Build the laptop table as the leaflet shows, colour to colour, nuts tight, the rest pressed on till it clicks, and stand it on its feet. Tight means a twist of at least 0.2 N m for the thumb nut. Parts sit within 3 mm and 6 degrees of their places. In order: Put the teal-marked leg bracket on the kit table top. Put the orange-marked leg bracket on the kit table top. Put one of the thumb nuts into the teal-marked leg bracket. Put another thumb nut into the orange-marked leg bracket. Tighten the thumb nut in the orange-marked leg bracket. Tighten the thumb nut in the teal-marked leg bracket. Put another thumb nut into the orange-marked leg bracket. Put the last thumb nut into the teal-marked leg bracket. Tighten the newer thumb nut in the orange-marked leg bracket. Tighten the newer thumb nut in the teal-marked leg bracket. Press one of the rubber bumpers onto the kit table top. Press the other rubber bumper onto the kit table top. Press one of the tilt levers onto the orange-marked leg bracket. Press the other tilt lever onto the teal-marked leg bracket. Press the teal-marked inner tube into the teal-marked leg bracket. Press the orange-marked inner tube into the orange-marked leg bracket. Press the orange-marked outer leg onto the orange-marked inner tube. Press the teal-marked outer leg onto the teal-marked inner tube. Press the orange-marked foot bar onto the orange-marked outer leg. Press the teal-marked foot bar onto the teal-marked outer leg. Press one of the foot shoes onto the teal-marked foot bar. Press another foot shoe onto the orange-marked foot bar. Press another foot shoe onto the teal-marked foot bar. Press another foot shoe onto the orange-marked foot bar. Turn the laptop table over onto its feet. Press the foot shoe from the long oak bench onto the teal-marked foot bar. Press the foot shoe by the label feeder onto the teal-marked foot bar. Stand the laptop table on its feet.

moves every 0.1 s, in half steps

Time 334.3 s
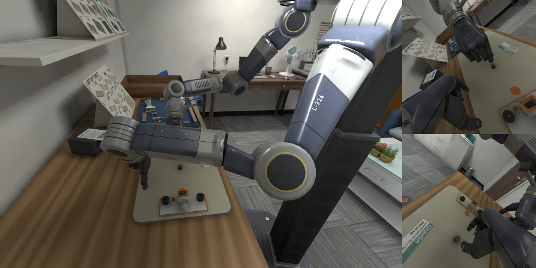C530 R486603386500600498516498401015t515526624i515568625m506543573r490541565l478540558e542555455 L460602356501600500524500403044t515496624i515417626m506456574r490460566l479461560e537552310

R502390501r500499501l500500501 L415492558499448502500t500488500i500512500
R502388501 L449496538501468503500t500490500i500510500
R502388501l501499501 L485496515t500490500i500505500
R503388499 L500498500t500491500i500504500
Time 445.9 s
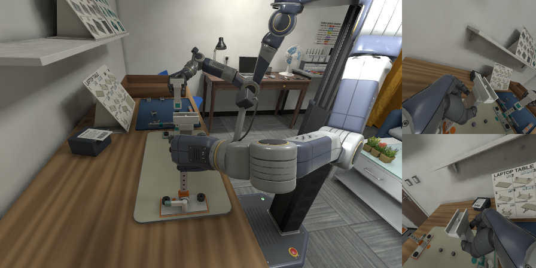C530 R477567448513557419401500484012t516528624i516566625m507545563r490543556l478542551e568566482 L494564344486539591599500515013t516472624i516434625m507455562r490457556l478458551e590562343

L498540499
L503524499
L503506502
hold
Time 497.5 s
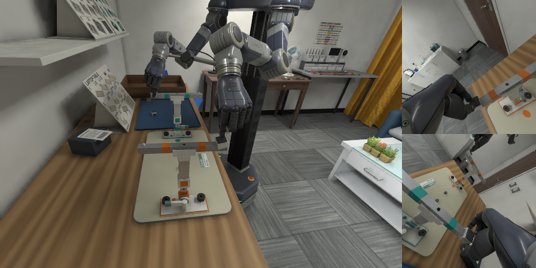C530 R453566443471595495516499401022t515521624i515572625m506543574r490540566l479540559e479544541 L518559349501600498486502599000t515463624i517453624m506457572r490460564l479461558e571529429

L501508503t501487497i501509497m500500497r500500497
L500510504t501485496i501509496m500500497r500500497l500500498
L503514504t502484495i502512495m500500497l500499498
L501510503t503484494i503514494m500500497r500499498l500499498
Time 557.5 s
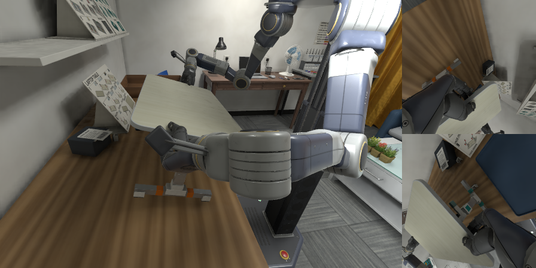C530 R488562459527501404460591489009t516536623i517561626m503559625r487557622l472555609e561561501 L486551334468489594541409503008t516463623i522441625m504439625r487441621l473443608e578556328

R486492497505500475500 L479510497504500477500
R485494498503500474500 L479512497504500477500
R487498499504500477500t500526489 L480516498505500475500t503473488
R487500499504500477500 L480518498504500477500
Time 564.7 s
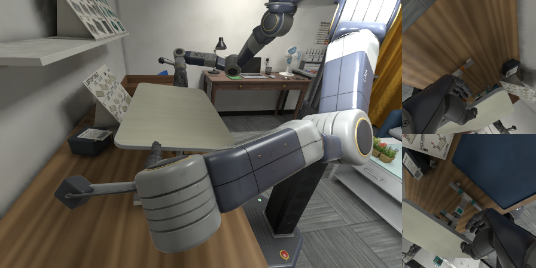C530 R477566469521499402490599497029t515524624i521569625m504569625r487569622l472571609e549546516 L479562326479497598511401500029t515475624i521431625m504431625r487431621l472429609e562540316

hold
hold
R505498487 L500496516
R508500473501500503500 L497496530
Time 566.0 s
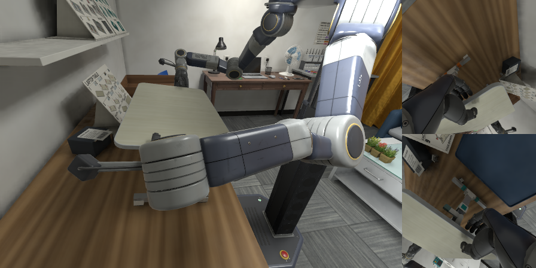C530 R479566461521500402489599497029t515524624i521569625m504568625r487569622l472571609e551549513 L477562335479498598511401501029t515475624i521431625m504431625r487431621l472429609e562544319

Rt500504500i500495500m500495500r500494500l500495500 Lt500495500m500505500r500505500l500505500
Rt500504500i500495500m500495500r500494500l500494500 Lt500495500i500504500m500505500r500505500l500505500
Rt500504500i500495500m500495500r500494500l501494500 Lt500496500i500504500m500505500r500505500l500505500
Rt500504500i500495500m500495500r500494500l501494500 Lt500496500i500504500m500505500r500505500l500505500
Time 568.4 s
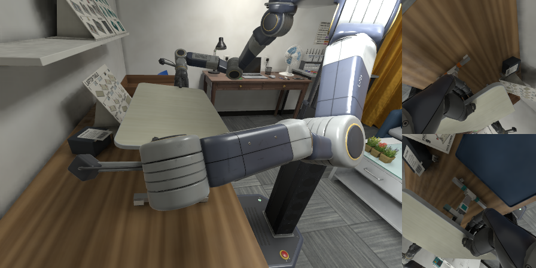C530 R479566461521500402488599497010t515534624i521559625m504559625r487559622l472556609e551549513 L477562335479499598511401501010t515465624i522440625m504439626r488439621l472443609e562544319

hold
Lr501505498
hold
hold
Lr500504499
hold
hold
Lm501511495
hold
Lt503470487r501505498
hold
hold
Lr500504499
hold
hold
Lr500505498
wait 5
Rt502529487
hold
hold
R502498501
R502494501e496492507 L502494501
R502488501 L502488501
R502484501 L503482502i498517493
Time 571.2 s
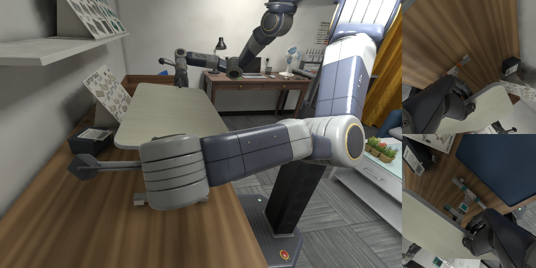C530 R479566461521500402489599498010t515534623i521559625m504560625r487560622l472556609e551549514 L477562335479499598511401501010t515464624i522439625m504438626r487438622l472442609e562544319

R504478500t503528488r501493497 L506476501t503472487i498518493m501513494
R511472497500500504500 L513474498502500505500
R516470493499500511500t502527488m500490496 L520474493502500513500
R518478492498500515500i499481492r500495498 L523474492501500514500
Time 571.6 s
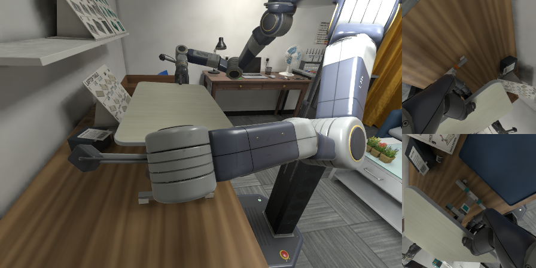C530 R480561460521501402485599498009t516536623i521561626m504560625r488559622l472556609e552549514 L479558334479497598515401501010t516463624i520438625m505439626r487440621l472442609e564545319

R518486492498498515500i499480492 L524476493498500515500i500520492r501504499e523508496
R518492492496498516500t501526488 L526478494497498517500e526510498
R518494492495498518500 L529478493497498519500
R521494491496498520500 L532476492498500520500
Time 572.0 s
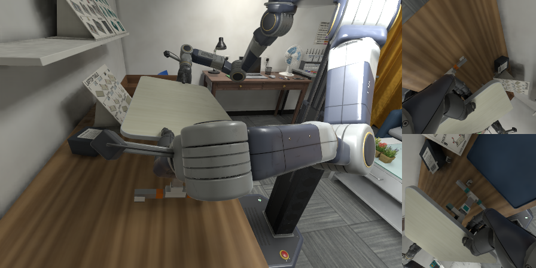C530 R484560458522501402472596495009t516536623i521561626m503560625r487559622l472556609e557553512 L484553332478497598528404503010t516463624i519438625m505439625r488440622l472442609e571548320

R521494491496498520500 L534478492498500520500t501473487
R522496489496498520500t500526489 L534480492497498521500
R522500489495498522500 L534482492496498523500t501473488
R522502489494498524500m501489496 L537484491495500525500
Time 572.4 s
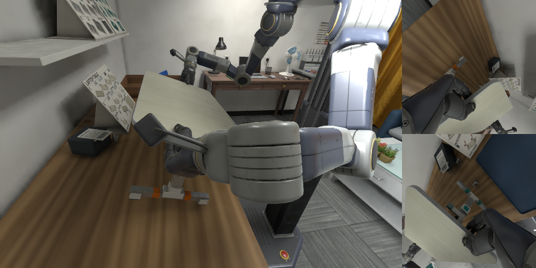C530 R488560455523502403457590492009t516536623i520561626m503560625r487559622l472556609e564558508 L491550330478496597543410506010t516463624i519438625m505439625r488440621l472442609e577552323

R520504488495498525500 L539486492495500525500
R520508488495498525500m501489495 L539490492495498525500
R520510488494498524500 L539492492495498525500i501520492
R521512487494498524500e531516469 L539494492497500526500
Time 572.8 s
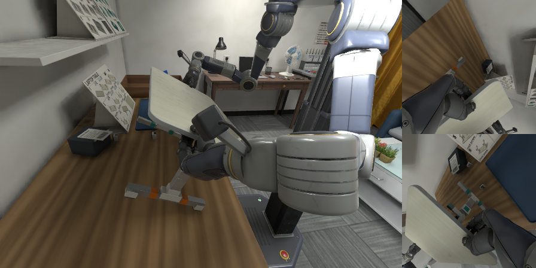C530 R492563452523502403441580488009t516536624i520561626m503559625r487558621l472556609e572563500 L499548327477496597559420511010t516463624i520438625m505439625r488441621l472442609e584557328

R518514487494498527500 L539498492497500526500
R517518486494498527500t499526488 L541502493495498525500t500473488
R517522486494498527500 L541506493494498527500
R517522486493498526500m502490495 L539510492494500527500
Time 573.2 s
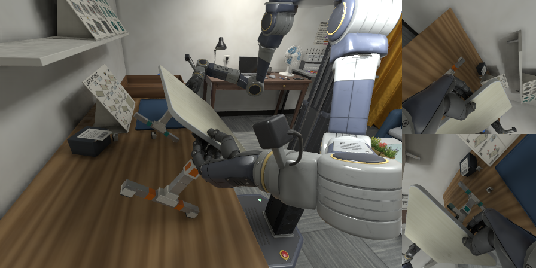C530 R494567449524503403428568484009t516536623i520561626m503559625r487558621l472556609e578566491 L506549325477496597572432514010t517463624i521438625m505439625r488441621l472442609e588561335

R514524487494498524500i500479491r501497499 L536512493494500527500
R512528486495498525500 L536514493495498525500t499473488
R512528486494498524500 L535516494495498525500
R511528488494498524500 L535518494494500524500
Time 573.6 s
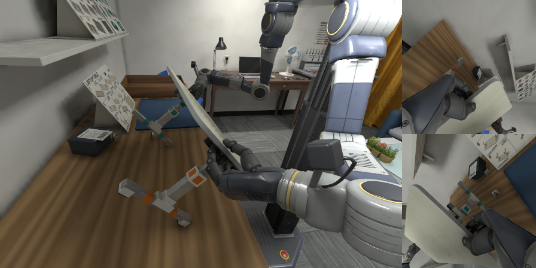C530 R497574446525503403416550480009t517535624i522561626m505559625r488558621l472556609e582568481 L515554323476495597584450519010t517464624i521438625m505440625r488441621l472442609e591564341

R509530489494498524500i498480492r500497499 L532520495494500524500
R509530489495498522500 L531520494495498522500
R509528489495498522500 L528520495496500520500m500511495
R506528490495498522500t497526489 L528522495496500520500
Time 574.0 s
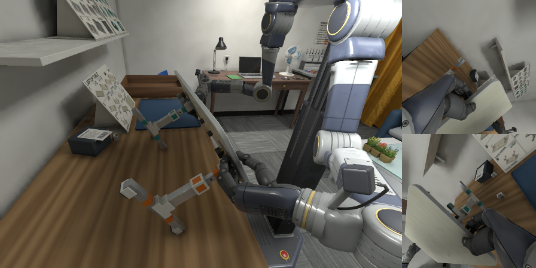C530 R498581443526504403410537477009t517535624i523560626m505559625r487557621l472556609e584568476 L521559321476496597591463521010t517464624i521438625m505440625r488442621l472442609e592565345

R506528490496498520500t497526488 L525522496496500520500
R505526491495500518500 L523520496495500518500t499472487
R503524490496500516500 L520520497496498516500
R502522492497498514500m500491496 L518518496497498514500
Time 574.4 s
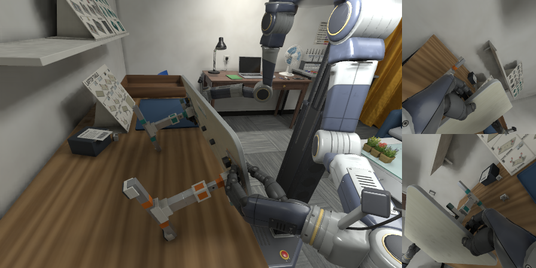C530 R499588440526504403405521475009t516534624i523560626m505559625r487557621l472556609e584568476 L526565319475496597595479523010t516464624i521438625m504440625r488441621l472442609e593566347

R503518495496498511500i497481492 L516514500498500512500e508500498
R504508497498500508500t498527488 L511506501498500508500
Ri497481492
hold
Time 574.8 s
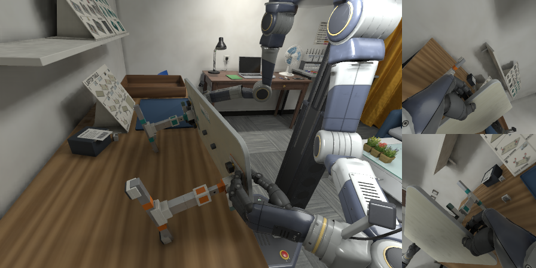C530 R499591439526504404405516475010t516534624i522560626m504559625r487557621l472556609e583568477 L528568319475495597596484524010t516464624i521438625m504440625r488441621l472442609e594566347

hold
Ri498480492
Lt499472487
Lr500502500
Ri501480491
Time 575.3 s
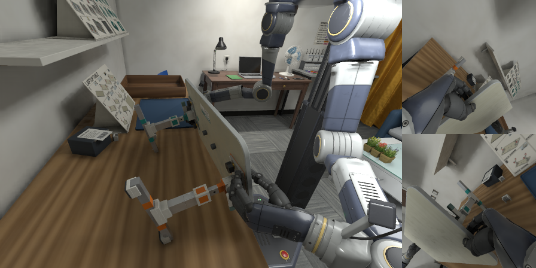C530 R499591439526504404405516475010t514534623i518560625m504559625r487557621l472556609e583568477 L528568319475495597596484524010t516464624i521438625m504440625r488441621l472442609e594566347

hold
Rt501527488 Lr500503499
hold
hold
Ri501481492
Rr500498500
hold
Rt501528488
Rr501497499
hold
hold
Rt501528488r500497499 Lt499473488
hold
Rt502528488
hold
hold
hold
hold
hold
hold
hold
hold
Lt498473488
hold
hold
hold
hold
hold
Rt502528488 Lr501503499
Li499520492
hold
Lr500503499
hold
hold
hold
hold
Rt503528488
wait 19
Ri499480491
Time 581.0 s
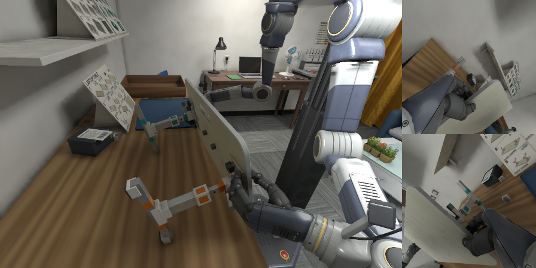C530 R499591439526504404405516475010t515534624i520559625m504558625r487557622l472556609e583568477 L528568319475495597596484524010t515464624i521439625m504440625r487441621l472442609e594566347

hold
hold
Ri502479491
hold
hold
Rm500492496r500498499
hold
hold
hold
Rr500498500
hold
hold
Rr501497499
hold
hold
Rr500497499
hold
hold
Rm501492497 Li499520491
hold
hold
Rm500492496
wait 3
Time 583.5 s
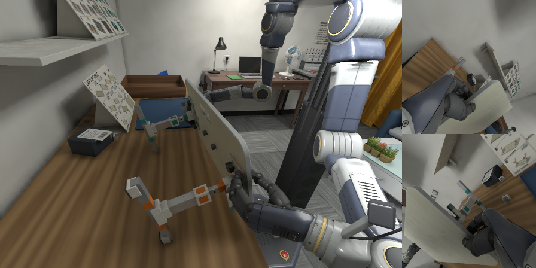C530 R499591439526504404405515475009t514534624i518559625m503558625r486557622l472556609e583568477 L528568319475496597596484524010t515464624i521439625m504440625r487441621l472442609e594566347

R503496502498502503500 L502496501500502504500
R506496501498502508500 L503498499498502508500
R506498501498502508500 L503498499497502510500
R506500501498502508500 L502500501499502511500
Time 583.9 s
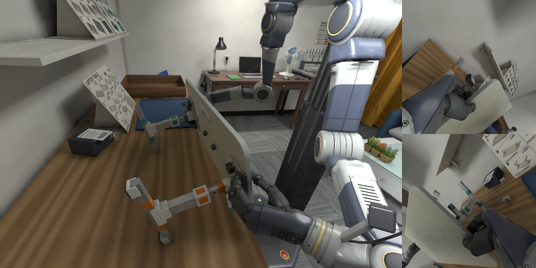C530 R499591439525504403404511476009t514534624i518559625m503558625r487556622l472556609e584569476 L528568318477496597597488522010t515464624i520439625m504440625r488442621l472442609e593565346

R506502501498502508500m501493497 L502504501500502509500
R506506501498502508500 L502506501498502508500
R506510501499502506500 L502510501498502508500
R505514503499502506500 L502514501499502506500
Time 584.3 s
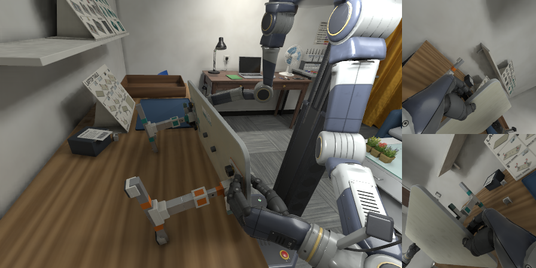C530 R500593439523504403403506477010t514534624i518559625m503558625r487556622l472556609e584569475 L527570318479495598598493521010t516464624i520439625m504441625r488443621l472442609e593565344

R503514502 L503514502
R503514502t502521492i502483493m501494497r500499500 L503514502t498479492i500515495m500507497r500501500
R503508502499500502500t501507498i501495498m500498499r500499500 L503508502499500502500t499492498i500505499m500503499r500501500
Rt500499500i499501500m500501500r500500499l500501500 Lt500501500i500499500m500499500r500499500l500499500
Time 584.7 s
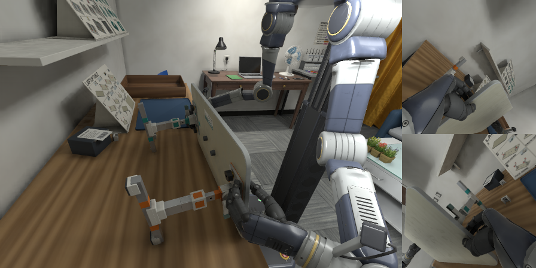C530 R500597439523504403403504478010t514533624i520559625m504558625r486557622l472556609e583568476 L527574318479495598598495521010t515465624i521439625m504441625r487442622l472442609e593564343

Rt500498500i498502500m500502500r500502500l500503500 Lt500502500i500497500m500498500r500498500l500497500
Rt500498500i499503500m500503500r500503500l500504500 Lt500503500i500497500m500497500r500497500l500496500
Rt500497500i499504500m500504500r500504500l500505500 Lt500503500i500496500m500496500r500496500l500495500
Rt501493500i501508500m500508500r501508499l500509500 Lt500508500i500492500m500492500r500491500l499489500
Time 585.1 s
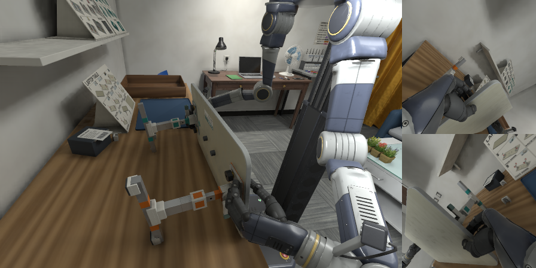C530 R500596439523504403403504478016t514531624i518562625m504561625r486559622l472559609e583568476 L528574318479495598598496520017t515468625i521436625m504438625r487439622l472439609e593564343

Ri502506500m500507500r501508499 Li500495500m500494500r500492500l500491500
Rr501508500l501508500 Li500498500l500493500
Ri502501500l500506500
R501498507 L502498497
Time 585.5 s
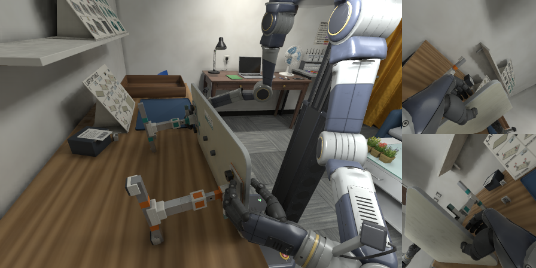C530 R500596439523504403403504478029t515524624i520569625m504569625r488569622l473570610e583569477 L528574318479495598598496520030t515475625i521431625m504431625r487431622l472428609e593564343

R496498532 L507500472
R493496558501500498500t500496500i500504500m500505500r500504500l500505500e487496543 L512496449t500503500i500497500m500497500r500496500l500497500
R503490577504500484500t500491500i500509500m500510500r500509500l500510500 L511468456501500494500t500510500i500491500m500490500r500490500l500491500
R516484587508500470500 L506438473501500487500l500491500
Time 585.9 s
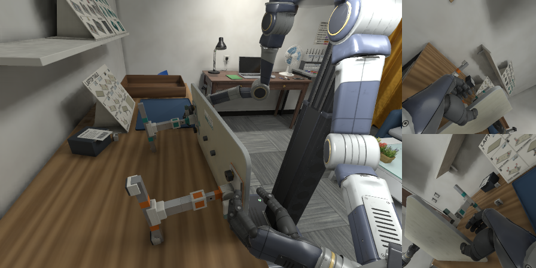C530 R499596450523505403403509478038t515520624i521574625m504574625r488574622l472577610e582568483 L529571310479495598598493520037t515479625i521427625m504427625r487426622l472424610e592561335

R522478583512500458500i500505500 L503414490502500480500
R519476577515500449500 L498398499503500474500
R509478562517500445500 L494394503503500470500e508490482
R496482544518500443500 L490396501504500468500e507482467
